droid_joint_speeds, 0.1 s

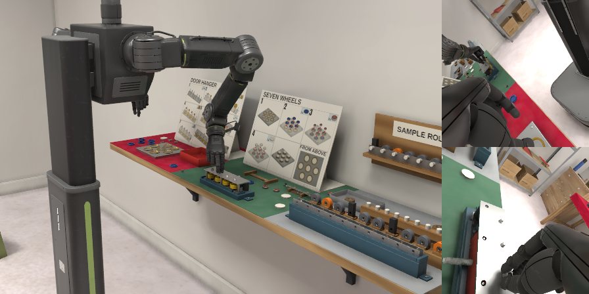R joints 92 16 -141 104 98 -73 -155, 346 -178 70, 0 0 -100, -56 -83 0, 1, tips 13 29 105, 20 42 106, 5 43 105, -9 35 50, -18 34 45. L joints 88 94 -112 113 121 -65 -94, 313 358 180, 0 0 -100, 14 99 0, 18, tips 13 -18 104, 13 -61 106, 6 -37 62, -8 -34 55, -18 -33 50. Torso joints 823. Base. Camera -704 -1614 640, 57 78 -27, 81 -59 1

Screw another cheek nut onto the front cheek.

[-0.13, 0.47, 0.16, -0.30, 0.81, 0.39, 0.88, 1.00, 0.000, 0.000, 0.000, 0.000, 0.000, 0.000, 0.000, 0.000, 0.000, 0.000, 0.000, 0.000, 0.000, 0.000, 0.000, -0.03, -0.02, -0.03, -0.02, 0.00, 0.05, -0.04, 0.78, 0.000, 0.000, 0.000, 0.000, 0.000, 0.000, 0.000, 0.000, 0.000, 0.000, 0.000, 0.000, 0.000, 0.000, 0.000, 0.017, 0.000, 0.000, 0.00]
